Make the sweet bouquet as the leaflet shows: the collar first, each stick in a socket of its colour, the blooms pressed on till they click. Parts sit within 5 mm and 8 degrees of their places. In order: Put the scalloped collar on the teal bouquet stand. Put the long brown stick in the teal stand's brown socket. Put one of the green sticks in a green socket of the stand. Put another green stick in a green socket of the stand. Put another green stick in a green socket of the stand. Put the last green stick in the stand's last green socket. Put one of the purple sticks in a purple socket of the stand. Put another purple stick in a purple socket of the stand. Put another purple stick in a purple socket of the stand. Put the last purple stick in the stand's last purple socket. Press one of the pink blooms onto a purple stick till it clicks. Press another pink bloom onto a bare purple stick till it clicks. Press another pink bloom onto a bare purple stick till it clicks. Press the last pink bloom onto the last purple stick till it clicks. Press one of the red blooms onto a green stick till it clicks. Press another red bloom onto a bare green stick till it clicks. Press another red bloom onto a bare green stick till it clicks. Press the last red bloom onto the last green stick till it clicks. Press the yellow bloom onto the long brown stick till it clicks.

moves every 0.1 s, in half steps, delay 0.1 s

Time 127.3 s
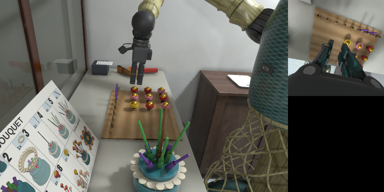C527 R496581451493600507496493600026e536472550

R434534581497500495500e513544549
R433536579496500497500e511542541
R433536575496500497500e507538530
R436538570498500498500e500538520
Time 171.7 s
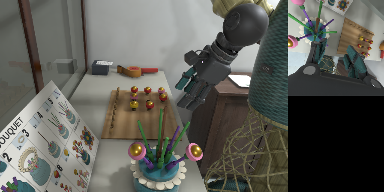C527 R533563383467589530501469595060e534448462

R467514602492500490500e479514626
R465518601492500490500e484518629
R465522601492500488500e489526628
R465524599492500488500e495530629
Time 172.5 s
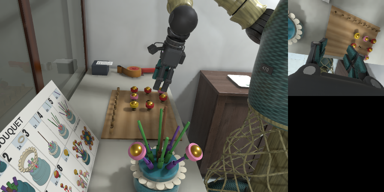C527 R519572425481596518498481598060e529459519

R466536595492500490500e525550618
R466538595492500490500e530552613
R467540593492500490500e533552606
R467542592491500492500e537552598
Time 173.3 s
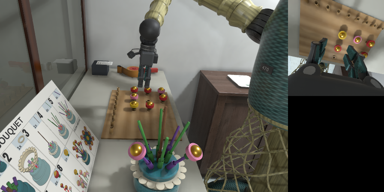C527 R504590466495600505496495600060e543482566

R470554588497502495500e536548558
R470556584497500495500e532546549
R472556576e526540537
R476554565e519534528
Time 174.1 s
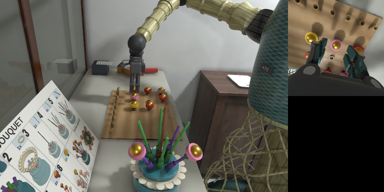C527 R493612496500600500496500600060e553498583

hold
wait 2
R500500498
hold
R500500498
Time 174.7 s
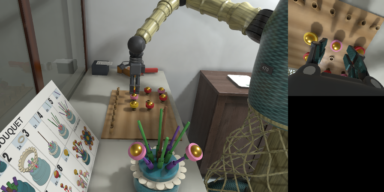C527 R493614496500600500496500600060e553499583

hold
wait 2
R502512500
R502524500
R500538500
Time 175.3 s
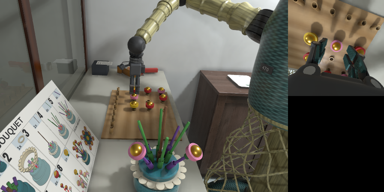C527 R493615496500600500496500600060e552499582

R500546502e487520494
R502542500
R502528498
R500514498
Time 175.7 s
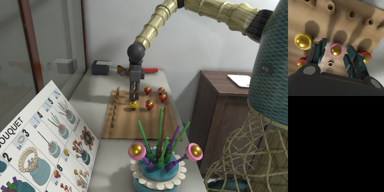C527 R493623496501600500496500600060e549502581

hold
hold
R502498500500500500470
hold
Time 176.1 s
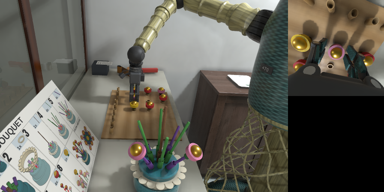C527 R493625496500600500496500600060e549503580

hold
hold
R500496498
R500480498
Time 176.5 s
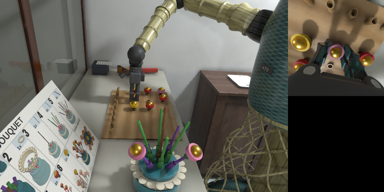C527 R493625496501600500496500600040e549503580

R501460496
R499442484e511482506
R498430465498500498500
R497430440497500495500
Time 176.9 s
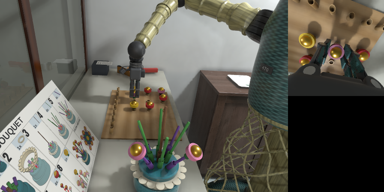C527 R493620495500600500496500600040e551500581

R496432420495500493500
R496440410494500491500e464472455
R495444406490500490500e462482452
R495452404488500488500e460488452
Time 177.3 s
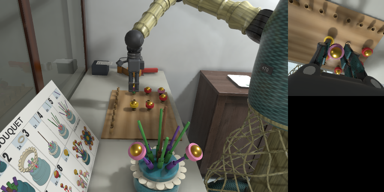C527 R492603479505600497496503600040e545493574

R494454401486500487500e459488448
R492456399486500485500e459490446
R494458397484500485500e461500448
R494460397483500485500e461504446
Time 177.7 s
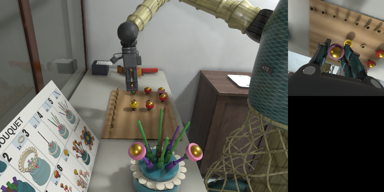C527 R491593458514598488497512599040e536490562

R494464399483500485500e461506444
R495466397485502483500e461512444
R495466395485502483500e460516440
R495470393484500485500e463514438
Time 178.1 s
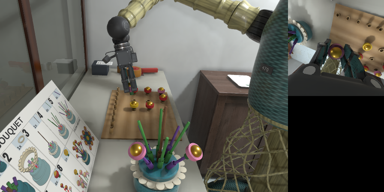C527 R490585436526594478499523597040e528491549

R497472396486500487500e465518439
R497472394486500489500e465518435
R499474394488500490500e468514431
R501478394491502492500e469512425
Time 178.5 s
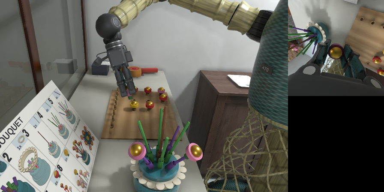C527 R489578413536588469502533594040e519494535

R503484395493502495500e472510422
R504492409494500497500e478506431
R505500428496500497500e484508444
R508512455
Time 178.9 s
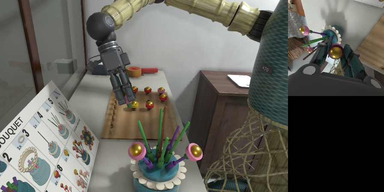C527 R490574391540585465504537593040e513495518

R510518477
R508516491
R505510497
R502506498
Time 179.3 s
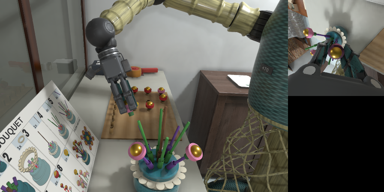C527 R491577385541584464504538593040e512497513

hold
hold
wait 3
R502500500
hold
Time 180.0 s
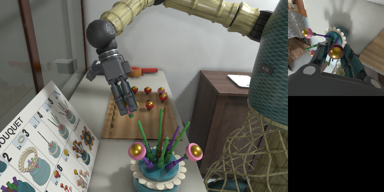C527 R492578385541584464504538593040e512497513

hold
R500498500
hold
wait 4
R510506500
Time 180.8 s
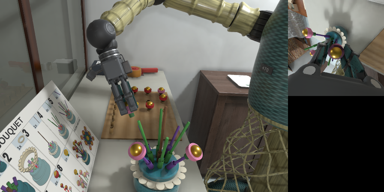C527 R492578385541584464504538593040e512497513

R521514498
R523518496502500502500
R520520493
R514518492e496510497
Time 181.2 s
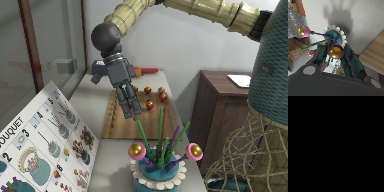C527 R495580385540584464504537593040e512497513

R509514494
R505510495
R505508495
R505508495
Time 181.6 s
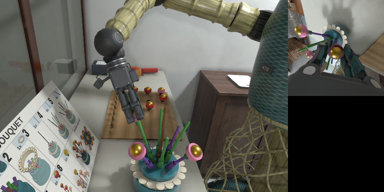C527 R497584383540585465504537593040e511498512

R505508497
hold
hold
hold
R505506497
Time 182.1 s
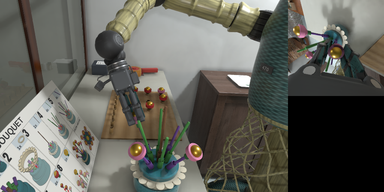C527 R498585383540585464504537593040e511499511

R507514493
R508518491
R509518494
R512520492
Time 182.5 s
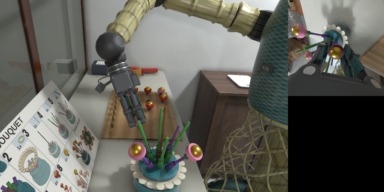C527 R498586382540585464504537593040e511499510

R510522492
R510522492
hold
R512520492
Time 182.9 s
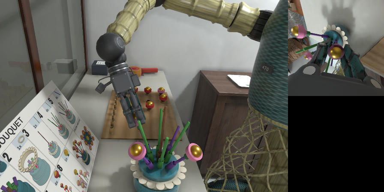C527 R498587382539585464504538593040e511499510

hold
R512518492
R507512495
R504504499500500498520e500506502
R504502499e500506502
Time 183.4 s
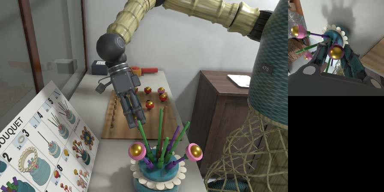C527 R499587382539585464504537593040e511499510

R502502498e498508500
hold
R498496502
R493482507
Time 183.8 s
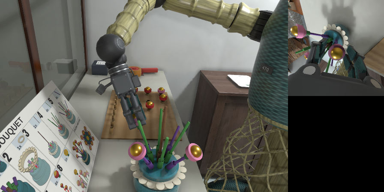C527 R499587381540584464504537593060e510500510

R485466516
R480452523
R478448533e511480528
R486458556502500500500e517482550
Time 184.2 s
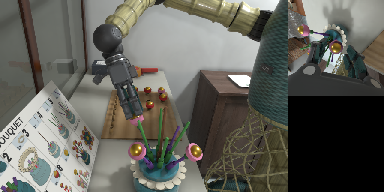C527 R496581385540584464504537593060e512497513

R499474581504500503500e525482574
R512490600503498505500e531484585
R519500605505498505500e535486588
R525512606507500505500e539486586
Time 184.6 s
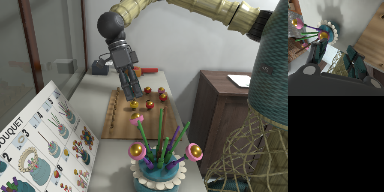C527 R496575404538586466503536593060e517493528

R527516607509500508500e543484585
R529518607510500510500e546488582
R531520607512500510500e548488580
R531524605512498510500e549490574
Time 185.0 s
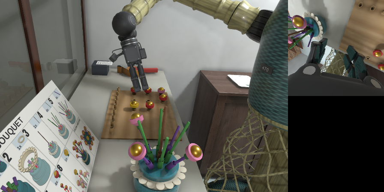C527 R501577424532590470502531595060e527490547

R532526603514498513500e552490573
R532526603514500513500e554494571
R534526604514500513500e558498572
R534530604514500513500e560506570
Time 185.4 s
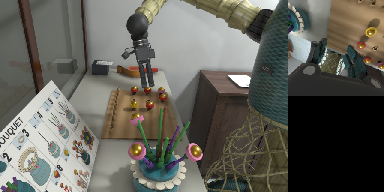C527 R508583447524594478499523597060e538488564

R534530602514500513500e563512568
R534530602516500513500e565516569
R534532602516500513500e568526572
R534534602514500513500
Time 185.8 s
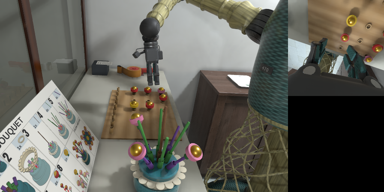C527 R515589469514598486497514599060e553491580

R534536602512498510500
R534536602512498510500
R534538600511500508500
R535540598509500508500e603580568
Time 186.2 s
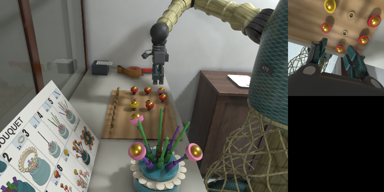C527 R523598494505600495496505600060e570500596

R533542598509500508500
R532544593
R528544580506500503500
R519540552
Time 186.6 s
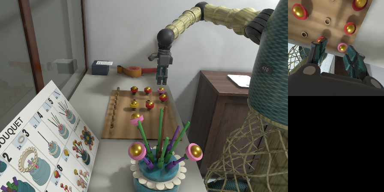C527 R530607514501600498496502600060e594520609

R509532528
R504522511
R502514502
hold
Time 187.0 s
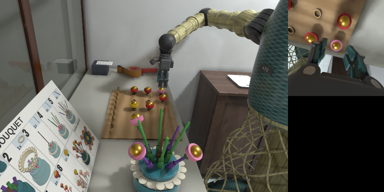C527 R532613520500600500496500600060e604528612

hold
hold
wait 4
R500512498
R500526500500502500500
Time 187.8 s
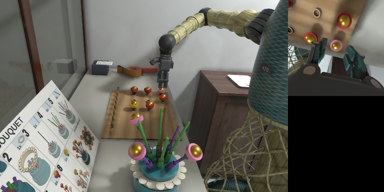C527 R532613520500600500496500600060e604528612

R500538500500502498500
R500544500
R500540500
R502530500
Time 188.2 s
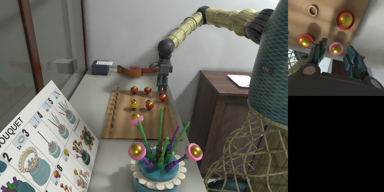C527 R532621520501600500497500600060e599525611

R500514500
hold
R500498498
R500500498500500500470
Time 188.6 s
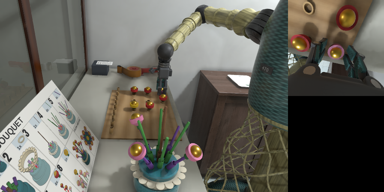C527 R532625520501600500497500600060e597524611

hold
hold
hold
R502496500
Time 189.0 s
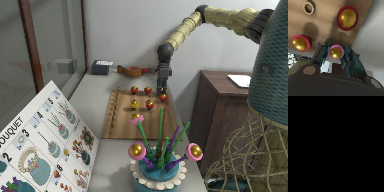C527 R532625520501600500497500600040e597524610

R500480500
R499462496
R495446483
R490436466500500502500
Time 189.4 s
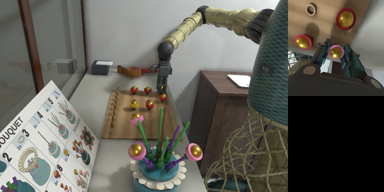C527 R532621520501600500497500600040e599525611

R480436441498500502500
R476438422495500503500
R476444408493500505500e416430460
R481448403491500506500e424438460
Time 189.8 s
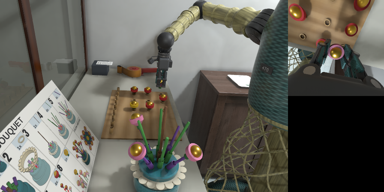C527 R528608509499600499497501600040e589515607

R486452402490500508500e427442456
R486454400488500510500
R488458398486498510500
R493460395486498512500
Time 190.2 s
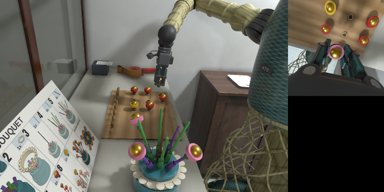C527 R524597488493600493497507600040e572501597

R497462394485500514500e440462450
R501464394485500514500
R503466395483500513500
R505466393483500513500
